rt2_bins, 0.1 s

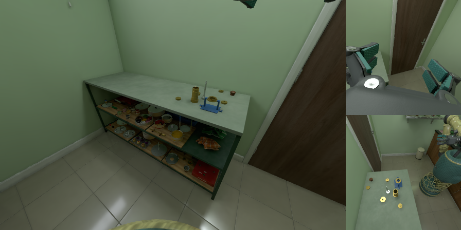R 464 117 493, 94 -26 -21, -29 -95 -10, 112. Base. Head 45 33. Camera 112 62 414, 60 59 -54, 70 -71 0

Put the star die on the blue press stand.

0 128 128 128 128 128 128 0 147 128 138 128 128
